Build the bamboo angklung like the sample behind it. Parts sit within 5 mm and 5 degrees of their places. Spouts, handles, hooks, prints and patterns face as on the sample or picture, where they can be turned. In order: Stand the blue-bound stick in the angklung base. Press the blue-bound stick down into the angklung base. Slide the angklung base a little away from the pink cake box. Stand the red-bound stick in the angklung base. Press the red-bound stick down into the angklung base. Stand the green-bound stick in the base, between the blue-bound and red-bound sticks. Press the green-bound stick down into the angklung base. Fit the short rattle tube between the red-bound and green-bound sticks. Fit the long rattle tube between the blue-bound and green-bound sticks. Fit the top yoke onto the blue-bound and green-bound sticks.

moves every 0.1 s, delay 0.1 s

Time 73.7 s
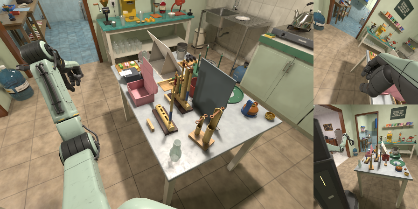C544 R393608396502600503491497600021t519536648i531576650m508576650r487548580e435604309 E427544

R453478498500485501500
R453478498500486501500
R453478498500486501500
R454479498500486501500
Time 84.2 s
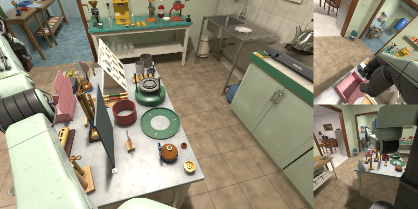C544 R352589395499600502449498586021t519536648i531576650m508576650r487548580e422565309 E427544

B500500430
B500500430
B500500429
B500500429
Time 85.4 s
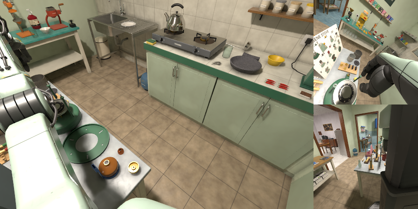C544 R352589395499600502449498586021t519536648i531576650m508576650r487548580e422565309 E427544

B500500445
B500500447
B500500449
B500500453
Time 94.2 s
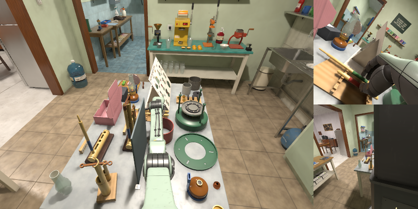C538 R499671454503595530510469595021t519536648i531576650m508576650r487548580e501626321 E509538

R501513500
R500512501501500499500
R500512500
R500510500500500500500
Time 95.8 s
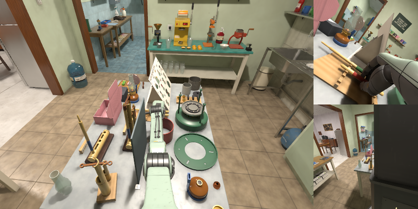C538 R500678454504595531510469595010t520541648i530570650m508570650r487548577e501626321 E509538

Ri498487495r500500497
R500497500m500488494r500500497
R500493500r500500497
R500486500r500501497
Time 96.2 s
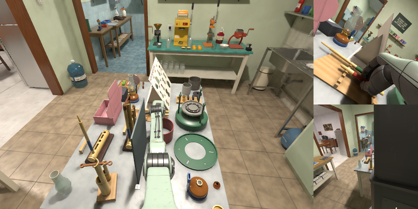C538 R500677453504595531510469595009t519541648i531569650m509570650r487548573e501626321 E509538

R500480500t503524491r500501497
R500480500
R500484500r500501497
R500489500
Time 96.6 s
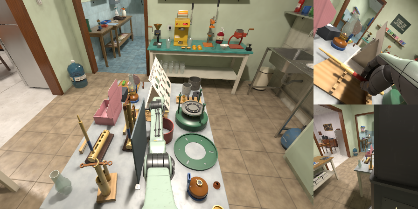C538 R500669454503595531510469595009t519541648i531569650m509570650r487550570e501626321 E509538

hold
Rr500502499
hold
hold
hold
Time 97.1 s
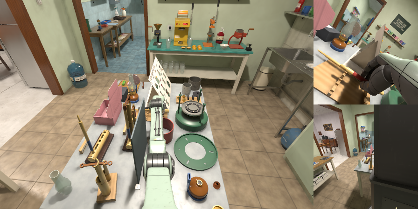C538 R500668454504595531510469595009t519541648i531569650m509570650r487552568e501626321 E509538

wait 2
R503494496501500502500
R507487491501501504500
R511479484502501507500
R514472479502501509500
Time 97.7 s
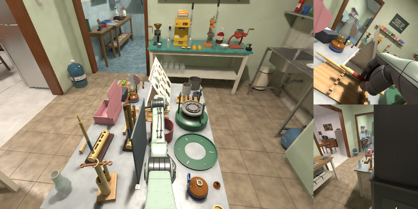C538 R502662450498595533513468594009t520541648i531569650m509570650r487552568e503631317 E509538

R517469474502502511500
R518467471503502512500
R520470465503502513500
R522474460503502515500
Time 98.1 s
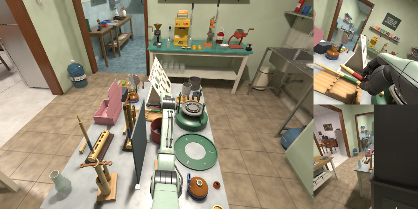C538 R510649437483591538521466592009t520541648i531569650m509570650r487552568e509641308 E509538

R523481455503502515500
R522486452503502515500
R522490451503502515500
R522492451503502515500
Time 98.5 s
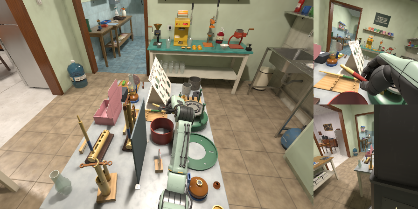C538 R519641417465583544532467589009t520541648i531569650m509570650r487552568e515651293 E509538

R522493450503502515500
R522493450503502514500
R522492450503502514500
R522492450503502515500
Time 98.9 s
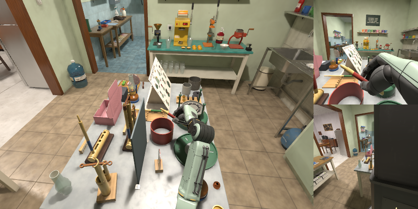C538 R528637395451571550542470585009t520541648i531569650m509570650r487552568e519660277 E509538

R522493450503501515500
R521493450503501515500
R521493451503502515500
R522493451503502514500
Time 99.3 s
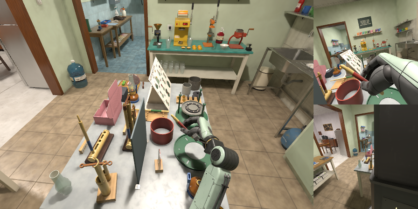C538 R536633373438556555551475582009t520541648i531569650m509570650r487552568e519665261 E509538

R522493450503502514500
R521493450504502515500
R521493451504502515500
R521493451503501515500
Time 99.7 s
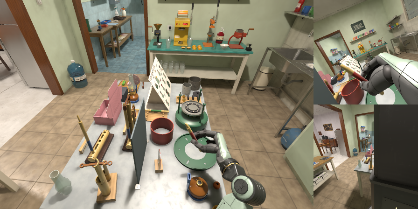C538 R545629351430539560559482579009t520541648i531569650m509570650r487552568e515667249 E509538

R521493450503501515500
R521494450503502515500
R521496450504502514500
R520501450504501514500
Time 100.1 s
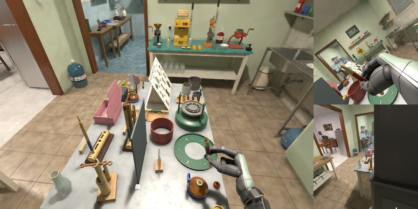C538 R554626330426520565564491576009t519541648i531569650m509570650r487552568e511668242 E509538

R519510452503501513500
R517521454502501512500
R514529460502501510500
R511534467502500507500
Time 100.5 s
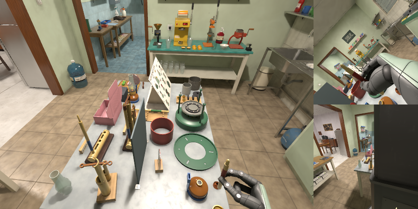C538 R561633310426504567567500574009t519541648i531569650m509570650r487552568e505669238 E509538

R507530476502500505500
R505521484501500503500t504524491
R503512491
hold
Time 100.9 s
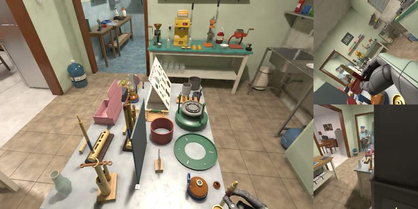C538 R563642302426499568568501574009t520541648i531569650m509570649r487552568e502669238 E509538

hold
hold
R500498500
R500491500e501491500
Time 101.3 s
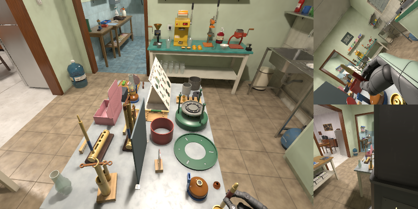C538 R563642302426500567567502574009t520541648i531569650m509570649r487552568e503669238 E509538

R500482500e500482500
R500477500e501478500
R500475500e501479500
R500477500e501480500
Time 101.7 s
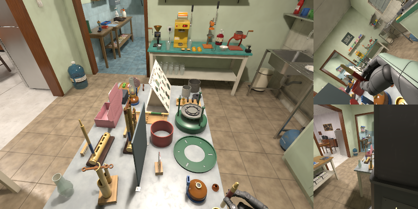C538 R564641302426500567567502574009t520541648i531569650m509570649r487552568e503669238 E509538

R500482500e499480500
R500490500500500501500e498483500
hold
hold
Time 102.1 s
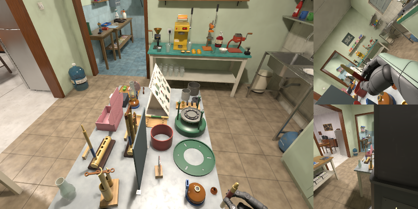C538 R564643302426499567567502574009t520541648i531569650m509570649r487552568e502669238 E509538

hold
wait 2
B500500499
B500500495
B500500490
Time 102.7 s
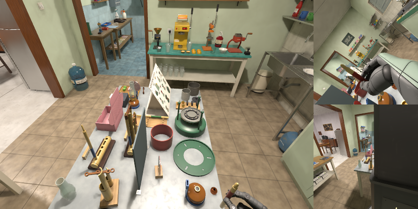C538 R564642302426499567567502574009t520541648i531569650m509570649r487552568e503669238 E509538

B500500484
B500500478
B500500473
B500500469
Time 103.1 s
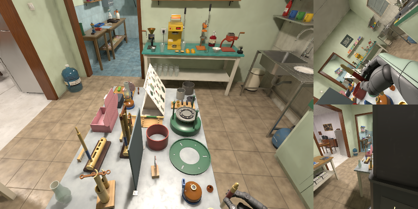C538 R564642302426499567567502574009t520541648i531569650m509570649r487552568e503669238 E509538

B500500464
B500500459
R501500499 B500500455
B500500452
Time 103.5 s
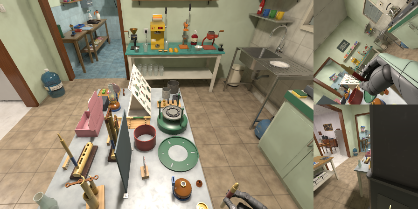C538 R564642302426499567567502574009t520541648i531569650m509570649r487552568e503669238 E509538

B500500448
B500500444
B500500441
B500500438
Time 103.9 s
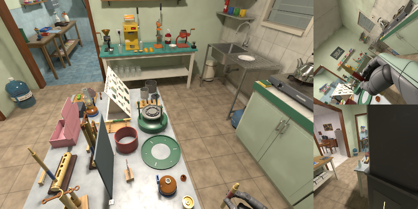C538 R564643302426499567567502574009t520541648i531569650m509570649r487552568e503669238 E509538

B500500436
B500500434
B500500432
B500500431
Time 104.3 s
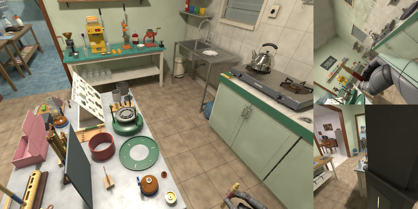C538 R564643302426499567567502574009t520541648i531569650m509570649r487552568e503669238 E509538

B500500431
B500500431
B500500431
B500500431
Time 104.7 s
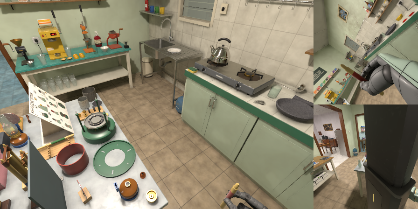C538 R564643302426499567567502574009t520541648i531569650m509570649r487552568e503669238 E509538

B500500432
B500500434
B500500435
B500500437
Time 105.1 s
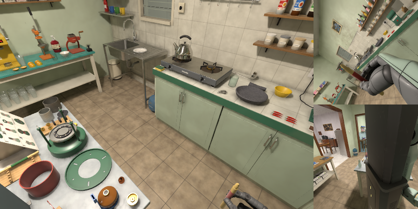C538 R564643302426499567567502574009t520541648i531569650m509570649r487552568e503669238 E509538

B500500440
B500500443
B500500446
B500500450
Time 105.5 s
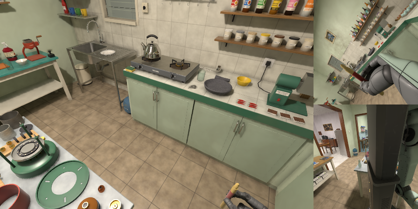C538 R564643302426499567567502574009t520541648i531569650m509570649r487552568e503669238 E509538

B500500454
B500500458
B500500463
B500500468
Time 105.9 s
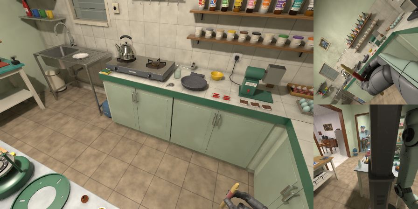C538 R564643302426499567567502574009t520541648i531569650m509570649r487552568e503669238 E509538

R499500501 B500500472
B500500477
B500500482
B500500488
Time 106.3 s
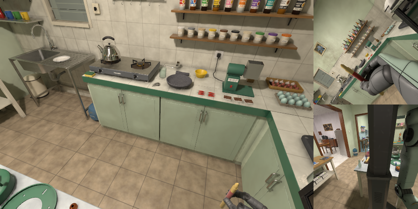C538 R564643302426499567567502574009t520541648i531569650m509570649r487552568e503669238 E509538

B500500493
B499500498
B494500500
B487500500
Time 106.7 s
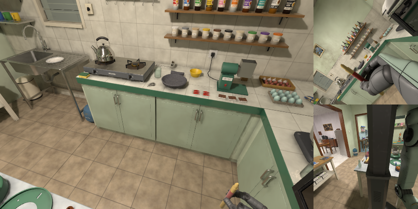C538 R564643302426499567567502574009t520541648i531569650m509570649r487552568e502669237 E509538

B480500500
B473500500
B466500500
B460500500
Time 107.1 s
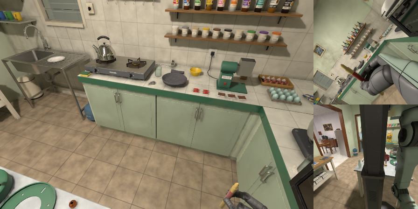C538 R564643302426499567567502574009t520541648i531569650m509570649r487552568e502669236 E509538

B454500500
B449500500
B445500500
B442500500
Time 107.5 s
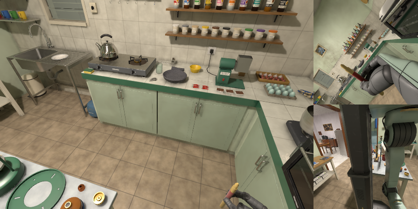C538 R564643302426499567567502574009t520541648i531569650m509570649r487552568e502669235 E509538

B440500500
B438500500
B437500500
B438500500
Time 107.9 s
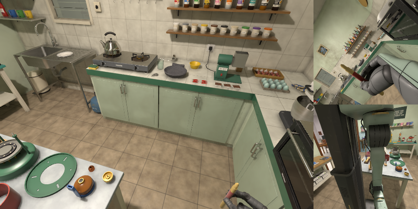C538 R564643302426499567567502574009t520541648i531569650m509570649r487552568e502669234 E509538

B439500500
B440500500
B443500499
B448500499
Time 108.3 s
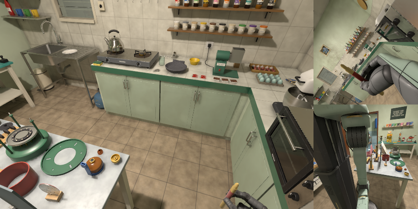C538 R564643302426499567567502574009t520541648i531569650m509570649r487552568e502669235 E509538

B452500500
R500500502 B457500500
B463500500
B469500500
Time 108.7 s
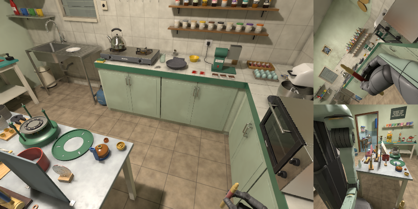C538 R564642302426499567567502574009t520541648i531569650m509570649r487552568e502669237 E509538

B475500500
B483500500
B490500500
hold
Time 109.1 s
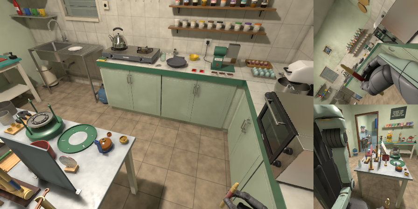C538 R564642302426499567567502574009t520541648i531569650m509570649r487552568e502669238 E509538

B498500497
B496500493
B492500488
B489500484
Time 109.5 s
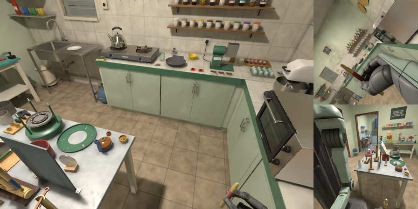C538 R564642302426499567567502574009t520541648i531569650m509570649r487552568e502669237 E509538

B486500480
B484500476
B481500472
R500500499 B478501468
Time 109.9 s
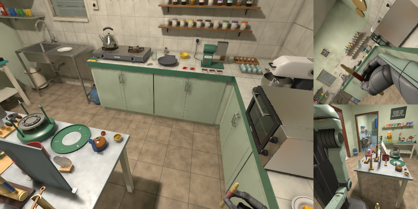C538 R564642302426499567567502574009t520541648i531569650m509570649r487552568e503669237 E509538

B476501464
B474501462
B471501459
B468501455
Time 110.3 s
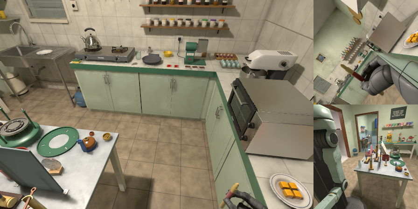C538 R564643302426499567567502574009t520541648i531569650m509570649r487552568e502669236 E509538

B466501452
B464502448
B463502445
B461502444
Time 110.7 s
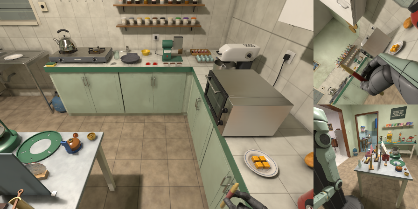C538 R564642302426499567567502574009t520541648i531569650m509570649r487552568e502669236 E509538

R500500500 B459502442
B457503439
B456503437
B455503436
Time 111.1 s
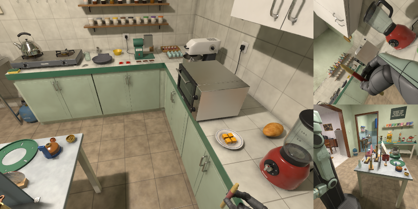C538 R564643302426499567567502574009t520541648i531569650m509570649r487552568e503669235 E509538

B454503435
B453503433
B452503432
B451503431
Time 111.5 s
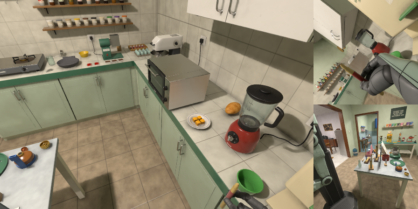C538 R564643302426499567567502574009t520541648i531569650m509570649r487552568e503669235 E509538

B451504430
B451504429
B451504431
B451504432
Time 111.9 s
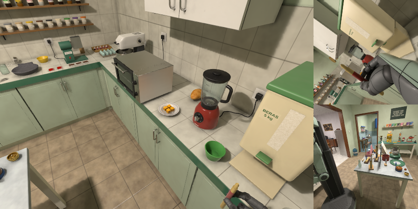C538 R564643302426499567567502574009t520541648i531569650m509570649r487552568e503669235 E509538

B451504432
B451504432
B453503433
B454503434
